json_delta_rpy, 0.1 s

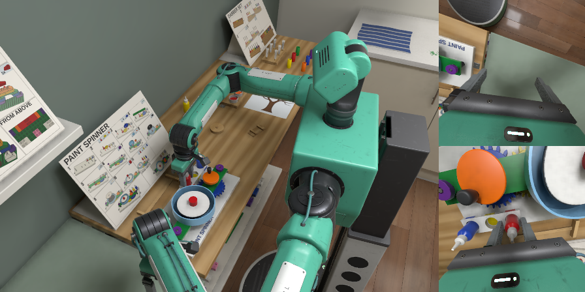R 508 16 55, 0 0 -100, 15 99 0, 39. L 415 414 136, 0 0 -100, 0 100 0, 110. Base. Camera 117 827 1050, 23 -69 -68, -95 -31 0

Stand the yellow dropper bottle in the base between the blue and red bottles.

{"right": {"position": {"x": 0.0, "y": 0.3, "z": 6.1}}}
